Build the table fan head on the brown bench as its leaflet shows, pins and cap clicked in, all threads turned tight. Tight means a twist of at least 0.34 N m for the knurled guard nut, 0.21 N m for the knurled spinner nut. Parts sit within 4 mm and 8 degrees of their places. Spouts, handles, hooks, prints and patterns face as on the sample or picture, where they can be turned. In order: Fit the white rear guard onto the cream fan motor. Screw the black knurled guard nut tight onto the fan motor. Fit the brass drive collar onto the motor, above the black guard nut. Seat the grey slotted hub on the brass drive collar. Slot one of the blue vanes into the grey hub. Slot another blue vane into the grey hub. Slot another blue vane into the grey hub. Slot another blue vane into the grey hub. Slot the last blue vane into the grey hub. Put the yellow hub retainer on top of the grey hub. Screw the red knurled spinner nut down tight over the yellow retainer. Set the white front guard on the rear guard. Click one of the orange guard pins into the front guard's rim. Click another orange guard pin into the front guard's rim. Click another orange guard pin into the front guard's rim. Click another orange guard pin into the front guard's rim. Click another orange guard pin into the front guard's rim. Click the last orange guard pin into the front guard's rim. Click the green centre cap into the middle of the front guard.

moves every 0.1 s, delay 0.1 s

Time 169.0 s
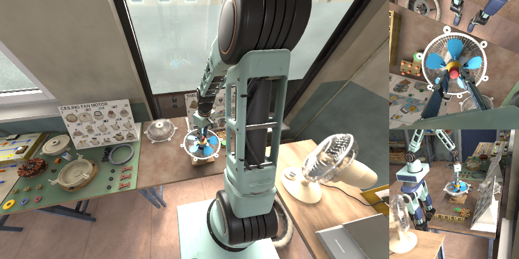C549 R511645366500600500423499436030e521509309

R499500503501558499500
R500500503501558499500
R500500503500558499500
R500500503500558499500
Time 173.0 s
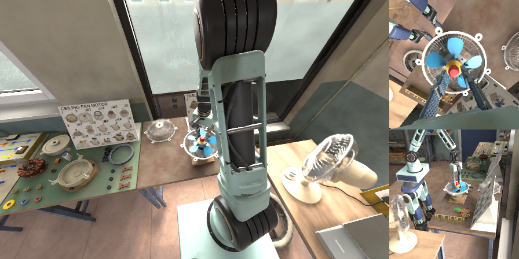C549 R511645366500600500406500534040e512510308

R500500500500442500500
R500500500499442500500
R500501500499442500500
R500500500500442500500
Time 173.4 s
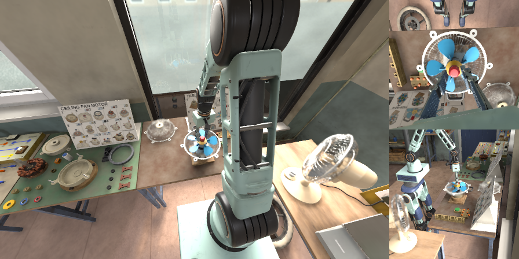C549 R511645366500600500414500449040e519509309

R500500500500443500500
R500500500499442500500
R500501500499442500500
R500500500500442501500e512501502
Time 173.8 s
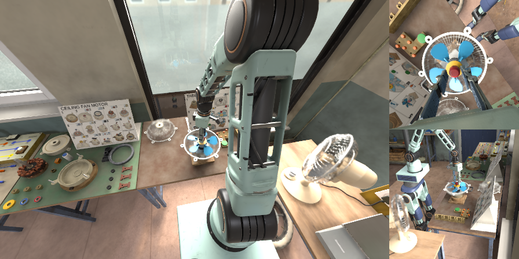C549 R510645366501600500485500401040e525509310

R500500499500443501500
R500500500500442500500
R500500500500442500500
R500500501500442500500
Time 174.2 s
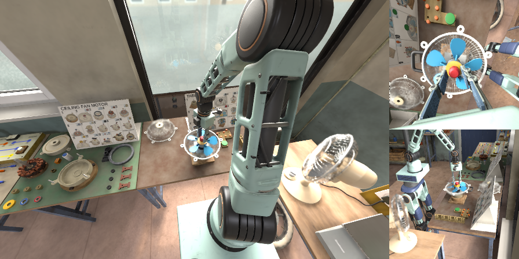C549 R510645366500600500566500425040e530510311

R500500500499442500500
R500500500499443500500
R500500500500448501500
R500501499500458501500
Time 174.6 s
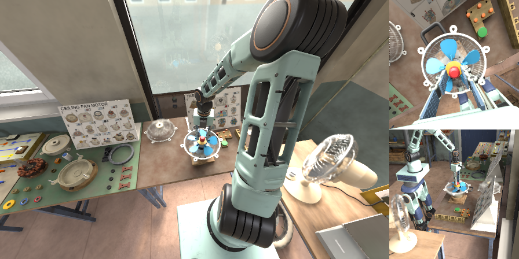C549 R510645367501600500600499502040e537511313

R500501499500473500460e515505503
R500500500500489500500
hold
R500500501500500500500
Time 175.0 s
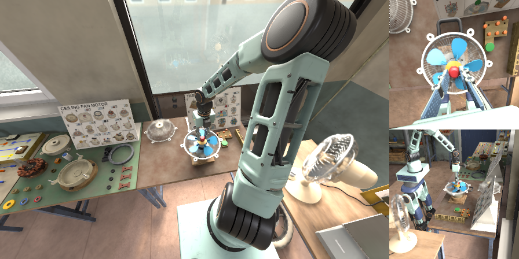C549 R510645366500600500594500535030e543513314

hold
hold
R500500501500508500500
R500500501500520500500
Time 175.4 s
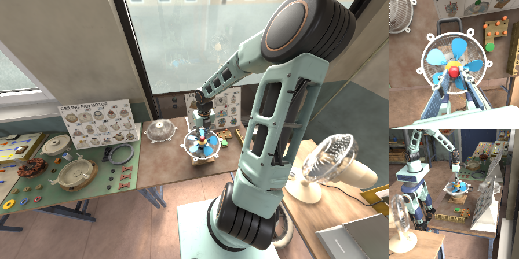C549 R510645366500600500594500533030e543513314

R500501501500535500500
R500501501500548500500
R500501501500555500500
R500501500500558500500
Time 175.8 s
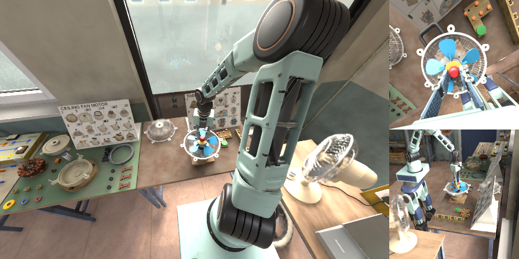C549 R510645366500600500597500476030e539512313

R500501500500559500500
R499501501500559499500
R499501501500557499500
R499500501500558499500
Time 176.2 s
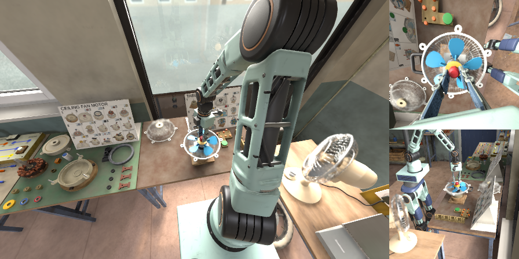C549 R511645366500600500543500410030e532510312

R499500501500558499500
R499500501500558499500
R499500501500558499500
R499500502500558499500
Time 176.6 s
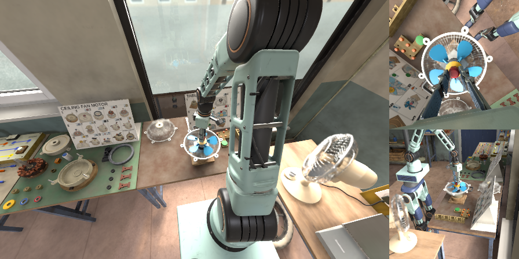C549 R511645366500600500458500409030e526509310

R499500502500557499500
R500500502500558499500
R500500502501558500500
R500500502501558499500
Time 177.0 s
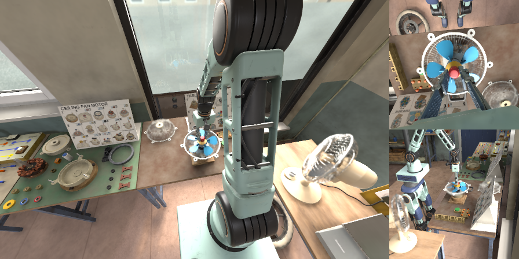C549 R511645366500600500403500475030e520509310

R500500502501558499500
R500500502501557499500
R501500502500557499500
R501500502500558499500
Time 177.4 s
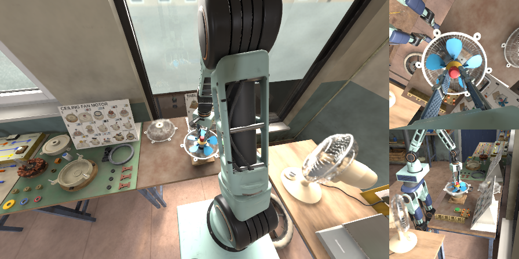C549 R510645366499600500418499558030e514510308

R501500502500559499500
R501500502500558499500
R501500502500557499500
R501499502500558499500
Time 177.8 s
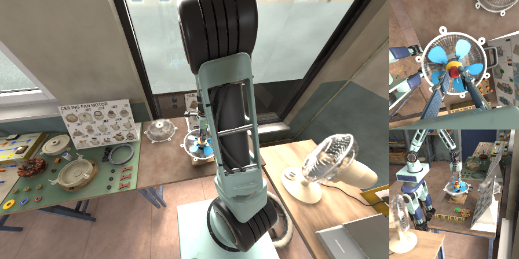C549 R510645366499600500493500600030e507511307

R501499501500558499500
R501499501500558499500e476508497
R501499501500559499500
R501499501499558499500
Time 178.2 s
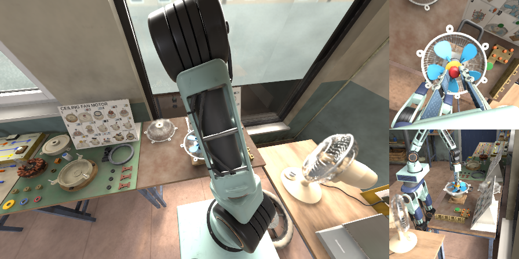C549 R511645366499600501572500569030e499513306

R501499501500551499500
R501499501500541500500
R501499501500527500500
R500499501500512500500
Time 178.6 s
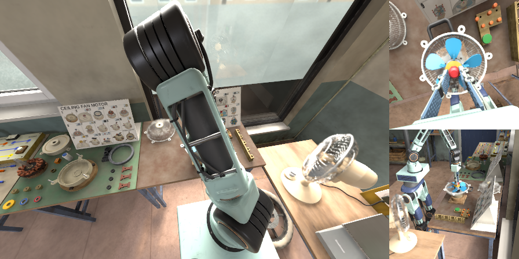C549 R511646366500600500600500506030e490516305

R500499501500503500500
hold
hold
R500499501500499500511
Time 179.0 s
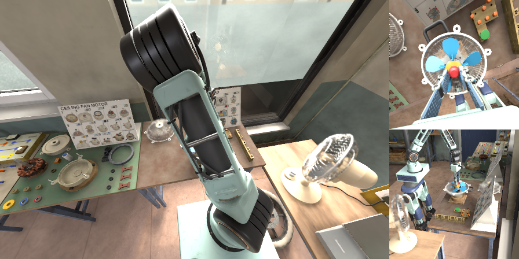C549 R511646366500600500600500500030e489517305

R500499500
hold
R500500499
R500500500500493500500
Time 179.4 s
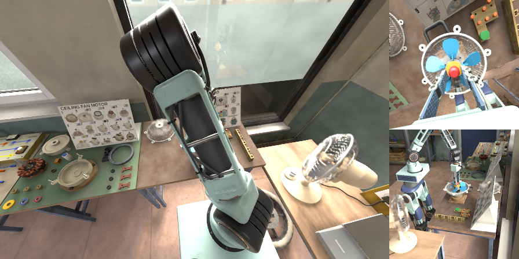C549 R511645366500600500600500500041e489517305

R500500500500480500500
R500500500500465500500
R500500499499452500500
R500500499499445500500
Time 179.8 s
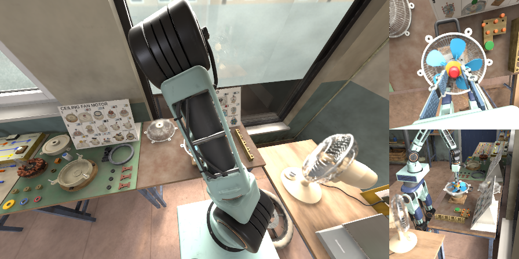C549 R511645366500600500593500538041e492515305

R500499500500442500500
R500499500500442500500
R500500500500442500500
R500500500500442500500
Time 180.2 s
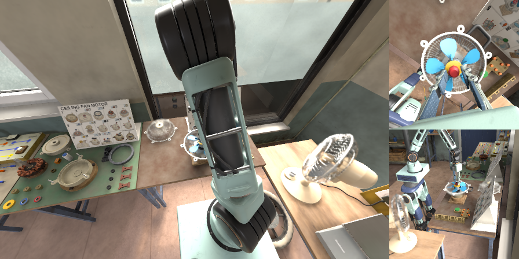C549 R511645366500600500530500595041e501512306

R500500500500443500500
R500500500499443500500
R500501500499442500500
R500501500499442500500
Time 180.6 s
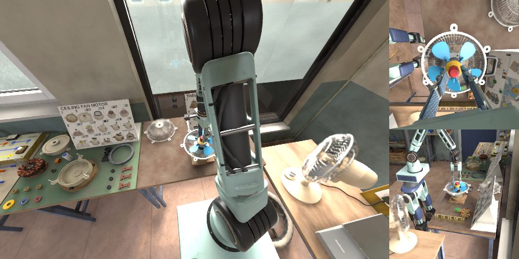C549 R511645366500600500447500585041e508510307

R500500500500442501500
R500499500500443501500
R501500500500441500500
R500501500499442500500
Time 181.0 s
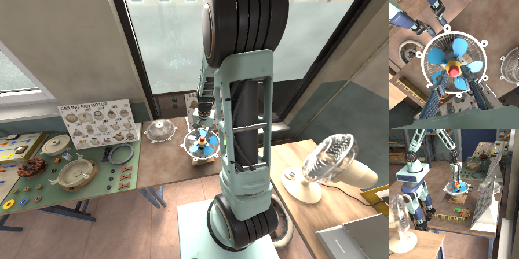C549 R511645366500600500401500512041e515509308

R500500500499442500500
R500500500500442500500
R500500500500443500500
R500500500499443500500
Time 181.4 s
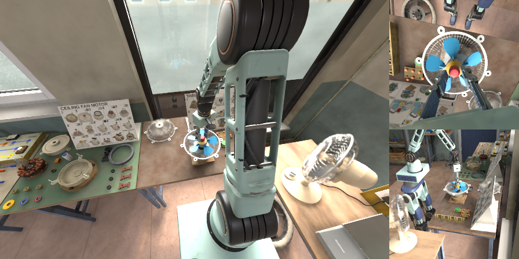C549 R511645366500600500428501431041e521509310

R500500500499443501500
R500501500500442501500
R500500500500442500500
R500500500500442500500
